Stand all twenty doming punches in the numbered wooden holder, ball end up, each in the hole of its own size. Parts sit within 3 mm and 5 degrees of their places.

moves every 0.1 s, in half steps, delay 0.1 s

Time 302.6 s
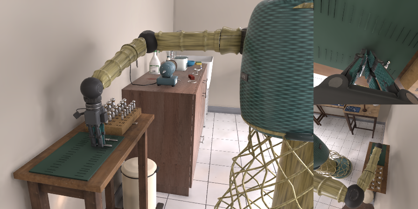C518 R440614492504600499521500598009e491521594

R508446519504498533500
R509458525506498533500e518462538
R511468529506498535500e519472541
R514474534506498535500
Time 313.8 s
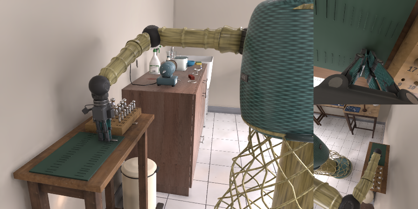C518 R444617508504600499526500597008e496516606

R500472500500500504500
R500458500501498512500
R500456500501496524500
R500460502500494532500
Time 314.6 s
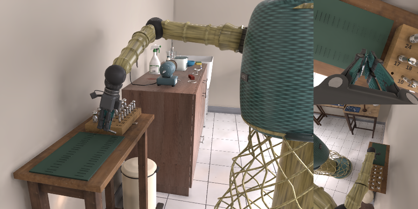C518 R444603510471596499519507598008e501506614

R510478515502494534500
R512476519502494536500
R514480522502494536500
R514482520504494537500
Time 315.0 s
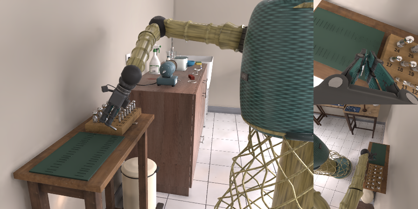C518 R446598514446584498512510599008e506504621

R514486518504496535500
R514488522504496537500
R513488524506496537500
R515490526506498537500
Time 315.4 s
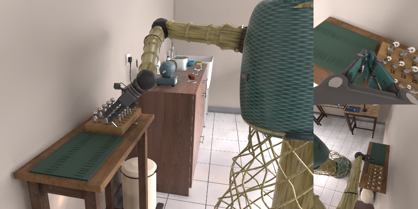C518 R449595518426567498506510599008e510507627

R515492524506498537500
R516492522506496537500
R516494522506498535500
R515496524506498537500
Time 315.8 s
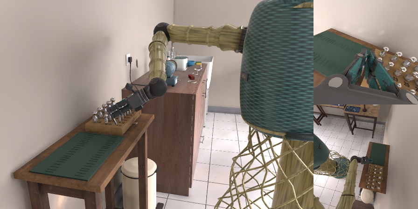C518 R452593523411545498501508600008e512512631

R515498526508498537500
R515502526508500537500
R515506524506500537500
R514514522506500533500
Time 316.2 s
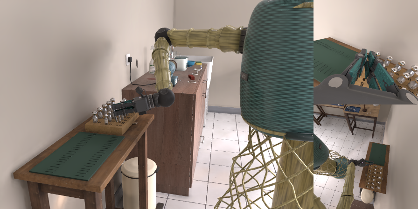C518 R456592529402519498499504600008e514519634

R512526518505500525500
R507524509504502517500
hold
R500504500
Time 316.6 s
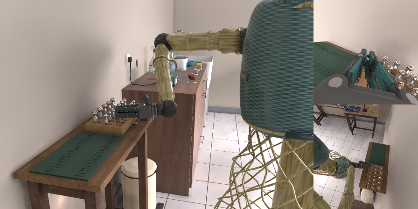C518 R458596532400503499499500600008e514527633

hold
R500500498
R498502498
R498510498
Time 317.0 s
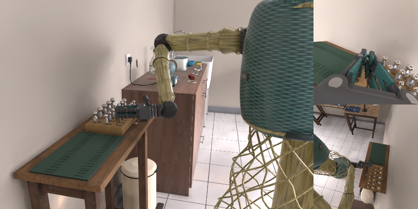C518 R458596532400503499499500600008e513528632

R500514500
R500510500
R498504500
hold
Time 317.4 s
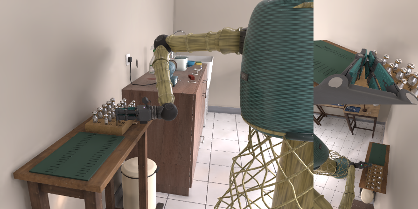C518 R458599532400503499499500600008e513529631

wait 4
R500498500
hold
hold
hold
R500514500
R500526500
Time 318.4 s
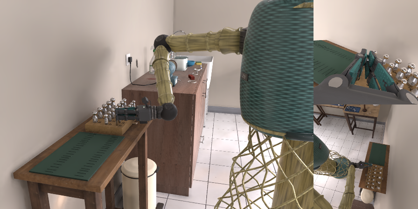C518 R458599532400503499499500600008e513529631

R500530500
R500528500
R500516500
R500504500
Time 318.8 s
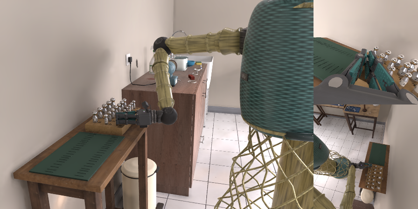C518 R458605532400503499499500600008e512532630

hold
hold
R500500498500500500523
R500500500
hold
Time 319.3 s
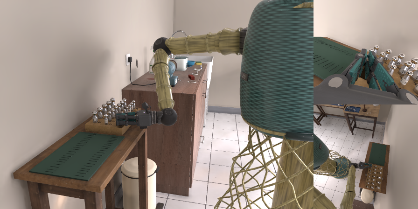C518 R458605532400503499499501600009e512533630

hold
R500500496
hold
R510494499
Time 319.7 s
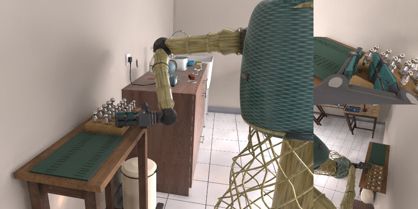C518 R457605532400503499499501600031e512533630

R526484501
R550470500
R575456499
R574452501
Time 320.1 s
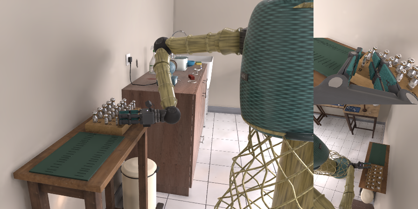C518 R463602532400503499499501600031e513532631

R556454500
R532466500
R512484499
R502496500
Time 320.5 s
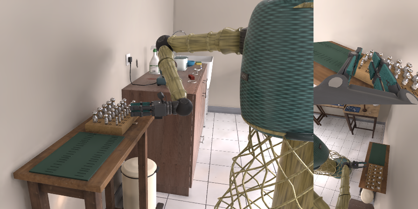C518 R476593532400504499499501600031e516530635

hold
hold
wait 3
R500500498
hold
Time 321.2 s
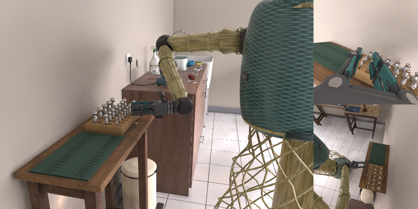C518 R476592533400503499499500600031e516530635

hold
hold
hold
hold
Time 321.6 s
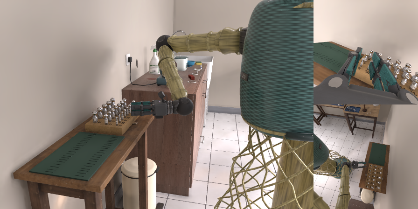C518 R476592532400503499499500600031e516530635

hold
hold
hold
hold
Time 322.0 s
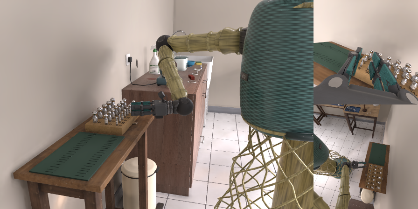C518 R476592532400503499499500600031e516530635

done
